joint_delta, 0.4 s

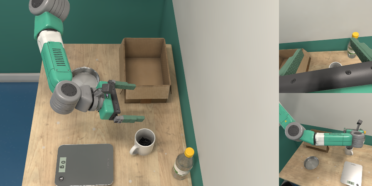R joints 32 57 -67 56 118 -83 91, 579 145 356, -17 90 -39, 98 18 0, 110. Torso joints 384. Camera 1082 84 1163, -55 8 -83, 5 100 6

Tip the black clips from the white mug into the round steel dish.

R501501501504499500504500 T461
